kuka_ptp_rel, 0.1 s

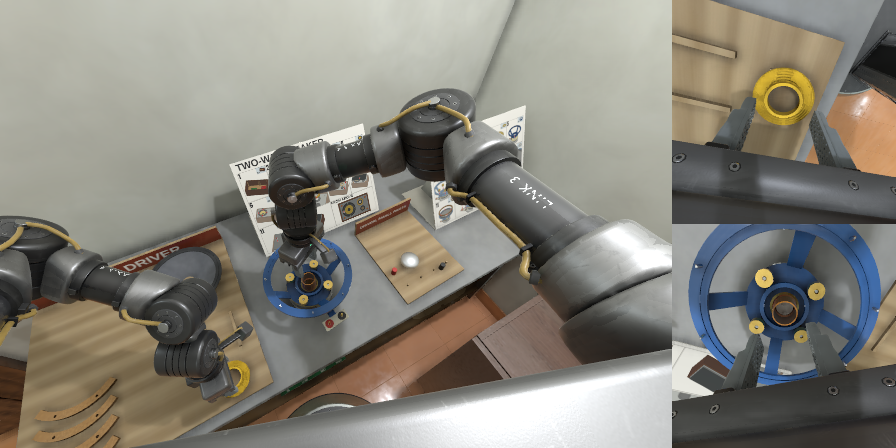R joints 86 -4 -110 85 -70 -2 127, 476 10 154, 1 0 -100, -78 63 0, 48. L joints 70 27 -123 130 -68 -40 122, 273 211 64, 0 0 -100, -93 -37 -1, 60. Torso joints 871. Base. Camera 124 -11 760, 61 -9 -79, -15 -99 0

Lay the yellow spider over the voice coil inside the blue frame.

L: PTP_REL {A1 -0.84, A2 0.21, A3 0.08, A4 -1.12, A5 0.70, A6 -0.36, A7 -1.46}
